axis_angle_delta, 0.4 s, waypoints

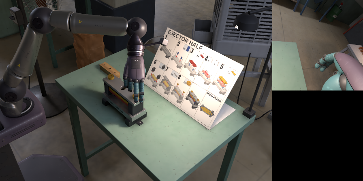R 386 -448 216, -2 -2 -100, -68 -73 3, 70, tips 14 4 125, 24 89 126, 7 90 125, -10 40 66, -22 40 59. Base. Camera -164 -1069 918, 50 58 -64, 76 -65 0

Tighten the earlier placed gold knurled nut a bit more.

done
